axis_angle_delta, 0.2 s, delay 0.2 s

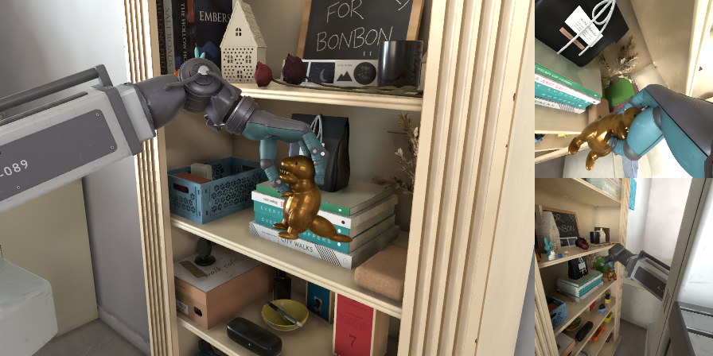R 369 521 1152, 42 -2 -91, 61 74 27, 39, tips 16 17 121, 22 70 123, 4 73 123, -13 67 120, -28 68 108. Camera 695 -79 1352, -53 80 -27, 83 55 0

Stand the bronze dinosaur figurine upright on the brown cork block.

position: 7.1 1.2 -0.2; rotation: 0.48 -0.13 0.87 15.6; gripper: 2.4; thumb: -0.1 1.3 -0.2; index: -0.1 -0.7 -0.1; middle: 0.1 -0.9 -0.2; ring: 0.1 -0.2 -0.1; little: 0.0 0.0 0.0
